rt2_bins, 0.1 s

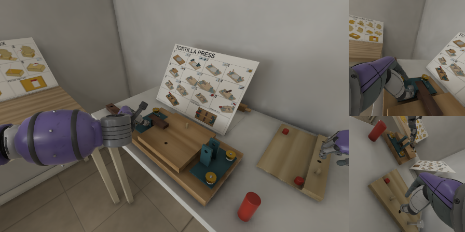R 565 -334 86, 38 -7 -92, 30 95 5, 12, tips 15 27 125, 15 66 126, 6 44 75, -10 40 66. L 608 258 79, 66 -27 -70, -48 -87 -12, 17, tips 15 -24 124, 15 -69 126, 6 -44 74, -10 -40 66. Base. Camera 179 22 443, 78 20 -59, 25 -97 0

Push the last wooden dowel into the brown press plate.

0 127 130 122 128 130 126 222 128 128 128 128 128 128 128 128 128 128 128 128 128 128 128 128 128 128 210 128 128 128 128 128 128 128 128 128 128 128 128 128 128 128
